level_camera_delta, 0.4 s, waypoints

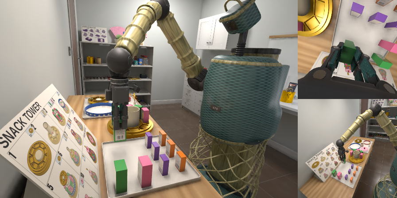R -99 266 560, 0 100 0, 34 0 -94, 31. Camera 400, 1 29 96, 100 -5 0

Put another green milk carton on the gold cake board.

R496497545500426500498
